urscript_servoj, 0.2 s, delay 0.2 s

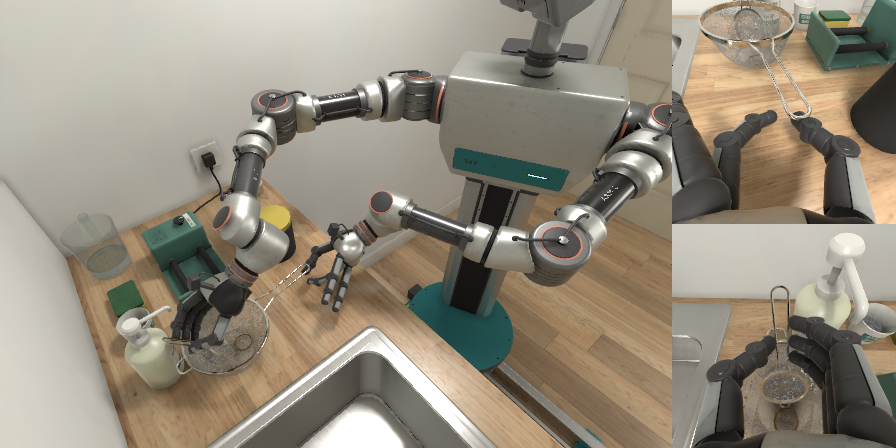R joints 96 49 -104 76 -137 52 -21, 799 -451 123, 77 -33 -55, -36 -93 6, 12, tips 0 -18 145, 23 14 146, 0 12 146, -23 11 146. L joints 73 -17 -88 77 -163 60 -22, 527 -345 69, 67 -57 -47, -65 -76 0, 14, tips 0 17 145, 23 -102 129, 0 -15 147, -23 -103 129. Torso joints 719. Base. Camera 996 -1 769, -63 -36 -68, -45 89 -5
servoj([1.6716, 0.8561, -1.8103, 1.3298, -2.3990, 0.9096, -0.3732]) # right
rq_move(230) # right
set_thumb([0.000, -0.018, 0.145]) # right
set_index([0.023, 0.014, 0.146]) # right
set_middle([0.000, 0.012, 0.146]) # right
set_ring([-0.023, 0.011, 0.146]) # right
servoj([1.2659, -0.3035, -1.5411, 1.3482, -2.8422, 1.0492, -0.3839]) # left
rq_move(226) # left
set_thumb([0.000, 0.017, 0.145]) # left
set_index([0.023, -0.102, 0.129]) # left
set_middle([0.000, -0.015, 0.147]) # left
set_ring([-0.023, -0.103, 0.129]) # left
set_torso([0.719])
set_base([0.000, 0.000, 0.0000])

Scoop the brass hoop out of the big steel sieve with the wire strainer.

servoj([1.6764, 0.8651, -1.8392, 1.4021, -2.5166, 0.9409, -0.2402]) # right
rq_move(255) # right
set_thumb([0.000, 0.005, 0.135]) # right
set_index([0.023, 0.003, 0.142]) # right
set_middle([0.000, -0.001, 0.141]) # right
set_ring([-0.023, -0.002, 0.140]) # right
servoj([1.2661, -0.3041, -1.5410, 1.3481, -2.8423, 1.0502, -0.3837]) # left
set_index([0.023, -0.103, 0.129]) # left
set_middle([0.000, -0.016, 0.147]) # left
set_base([0.000, 0.000, -0.0001])
